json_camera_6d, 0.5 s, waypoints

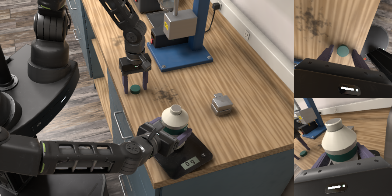R 93 90 1077, 55 -26 79, 80 44 -41, 84. L -46 -40 1308, -2 70 71, -95 20 -23, 65. Camera 919, 2 -70 -71
{"right": {"position": [0.093, 0.090, 1.077], "rotation": [0.241, -0.862, -0.446, 0.800, 0.437, -0.411], "gripper": 0.084}, "left": {"position": [-0.046, -0.040, 1.308], "rotation": [0.307, 0.681, -0.666, -0.952, 0.204, -0.229], "gripper": 0.065}}

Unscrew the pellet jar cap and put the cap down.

{"right": {"position": [0.093, 0.089, 1.077], "rotation": [0.241, -0.862, -0.447, 0.800, 0.437, -0.411], "gripper": 0.074}, "left": {"position": [-0.061, -0.082, 1.274], "rotation": [0.307, 0.683, -0.662, -0.951, 0.205, -0.229], "gripper": 0.065}}
